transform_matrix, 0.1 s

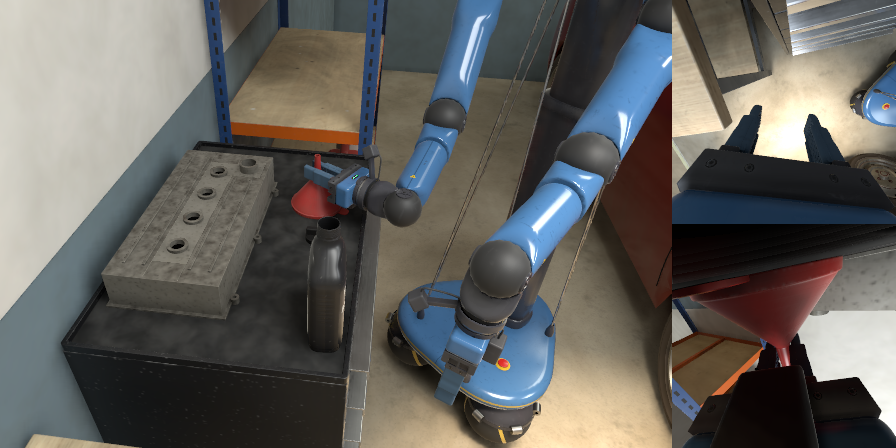R 625 -165 86, 26 -97 0, 97 26 0, 18. L 737 346 8, 12 -3 -99, -91 -39 -10, 58. Camera 1195 599 675, -51 -61 -61, -78 62 3
right matrix: 0.000 0.966 0.259 0.625 0.004 0.259 -0.966 -0.165 -1.000 0.000 -0.004 0.086; gripper: 0.018
left matrix: 0.385 -0.915 0.120 0.737 -0.919 -0.392 -0.034 0.346 0.078 -0.098 -0.992 0.008; gripper: 0.058

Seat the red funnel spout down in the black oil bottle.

right matrix: 0.002 0.966 0.259 0.626 0.007 0.259 -0.966 -0.165 -1.000 0.004 -0.006 0.088; gripper: 0.001
left matrix: 0.385 -0.915 0.120 0.737 -0.920 -0.392 -0.034 0.346 0.078 -0.097 -0.992 0.007
